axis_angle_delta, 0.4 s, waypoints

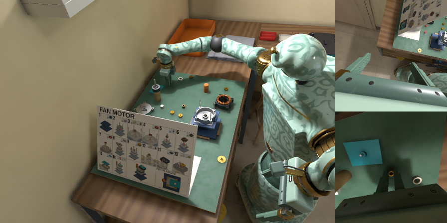R 548 -508 860, -1 1 -100, -49 -87 0, 15. L 400 340 1135, 43 -26 -86, -50 -87 1, 110. Base. Camera 621 569 1728, -2 -70 -72, -98 14 -11

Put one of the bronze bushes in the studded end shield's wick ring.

right position: -0.5 1.5 2.1; rotation: -0.01 -0.37 0.93 1.1; gripper: 1.0
left position: 0.0 0.0 0.0
base: 0.0 0.0 0.0
